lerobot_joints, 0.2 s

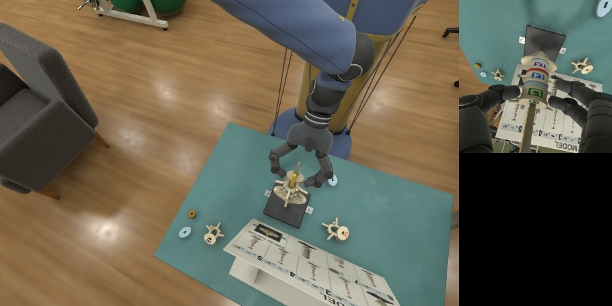R joints 104 -1 -120 119 -68 -31 100, 635 144 201, 51 7 -86, -30 95 -11, 56, tips 0 -39 162, 15 45 170, -15 34 161. Torso joints 752. Base. Camera 927 216 871, -34 -36 -87, -57 81 -11
{"j1.pos": 103.8, "j2.pos": -1.2, "j3.pos": -119.8, "j4.pos": 119.1, "j5.pos": -68.4, "j6.pos": -30.9, "j7.pos": 99.8, "grip.pos": 37, "thumb_x.pos": 0.0, "thumb_y.pos": -38.6, "thumb_z.pos": 161.7, "index_x.pos": 15.2, "index_y.pos": 45.1, "index_z.pos": 170.4, "middle_x.pos": -15.2, "middle_y.pos": 34.3, "middle_z.pos": 161.5, "t1.pos": 751.8, "forward.pos": 0.0, "left.pos": 0.0, "turn_left.pos": 0.0}

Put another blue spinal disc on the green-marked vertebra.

{"j1.pos": 104.9, "j2.pos": -1.4, "j3.pos": -118.8, "j4.pos": 121.1, "j5.pos": -69.8, "j6.pos": -30.2, "j7.pos": 102.1, "grip.pos": 36, "thumb_x.pos": 0.0, "thumb_y.pos": -39.5, "thumb_z.pos": 163.6, "index_x.pos": 15.2, "index_y.pos": 38.0, "index_z.pos": 164.4, "middle_x.pos": -15.2, "middle_y.pos": 38.0, "middle_z.pos": 165.0, "t1.pos": 751.9, "forward.pos": 0.0, "left.pos": 0.0, "turn_left.pos": 0.0}
